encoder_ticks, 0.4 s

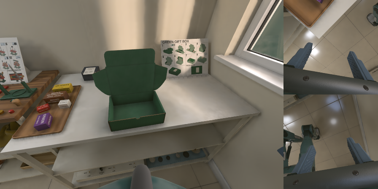R joints 108 105 -83 136 -75 110 34, 235 -395 198, -1 0 -100, 0 -100 0, 70. L joints 127 99 -110 105 -92 108 -42, 314 530 174, -1 2 -100, -75 -66 -1, 78. Torso joints 339. Base. Head 0 39. Camera 115 0 478, 78 0 -63, 0 -100 0
3277,3241,1103,3594,1197,3304,2433,70,3497,3177,798,3241,996,3282,1566,78,339,0,0,2048,2048,2492

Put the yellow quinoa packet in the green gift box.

3277,3241,1103,3594,1196,3304,2432,70,3497,3177,798,3242,996,3282,1567,78,339,17,60,1912,2047,2492
